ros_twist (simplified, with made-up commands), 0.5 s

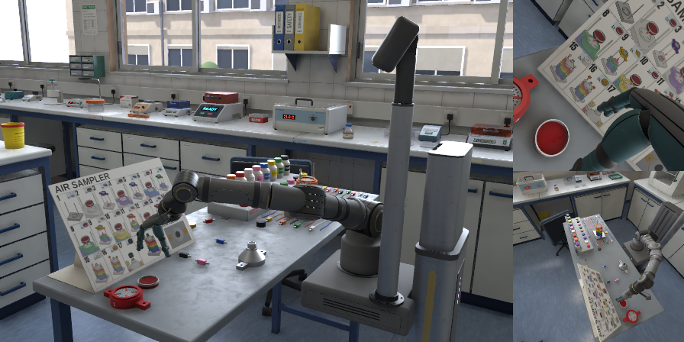R 495 435 92, 0 0 -100, 100 0 0, 81, tips 13 -11 103, 18 86 105, 3 89 105. Base. Camera -348 1342 606, 49 -84 -24, -86 -51 1

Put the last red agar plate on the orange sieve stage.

twist: {linear: {x: 0.003, y: 0.023, z: -0.048}, angular: {x: 0.00, y: 0.00, z: 0.00}}
gripper: {position: 0.081}
thumb: {thumb_x: 0.000, thumb_y: 0.000, thumb_z: 0.000}
index: {index_x: 0.000, index_y: 0.000, index_z: 0.000}
middle: {middle_x: 0.000, middle_y: 0.000, middle_z: 0.000}
cmd_vel: {linear: {x: 0.000, y: 0.000}, angular: {z: 0.000}}
